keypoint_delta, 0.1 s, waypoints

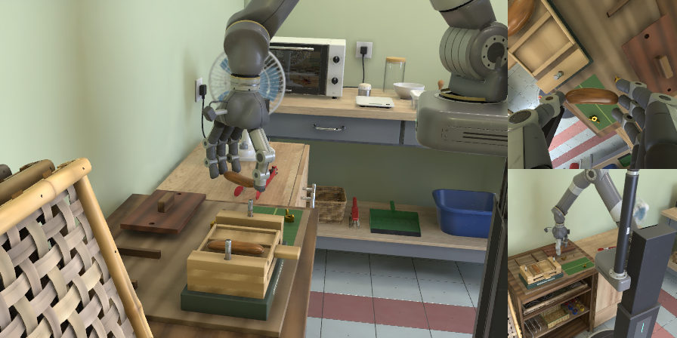R -17 372 1172, -3 100 2, -65 -3 76, 96, tips 0 -61 176, 30 49 178, 0 58 178, -30 49 178. Base. Camera 545, 1 30 96, 100 -3 0

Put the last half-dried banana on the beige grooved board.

R502497468503498521500501476t500504500i500499500m500494500r500500500 B500500500
